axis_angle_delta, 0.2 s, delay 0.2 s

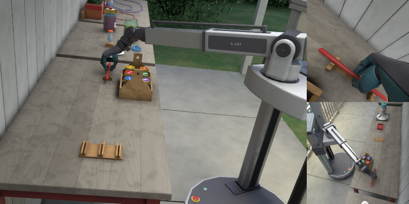R 556 -682 833, 0 0 -100, 92 -39 0, 14, tips 15 33 122, 24 61 122, 6 63 123, -9 31 78, -18 32 70. Base. Camera 1139 926 1523, -43 -78 -45, -90 42 12

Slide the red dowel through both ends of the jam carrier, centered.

position: 0.0 0.0 0.0; gripper: 1.1; thumb: 0.0 0.4 -0.1; index: 0.0 0.3 0.1; middle: 0.0 -0.4 0.0; ring: 0.0 0.0 -0.1; little: 0.0 0.1 0.0
base: 0.0 0.0 0.0
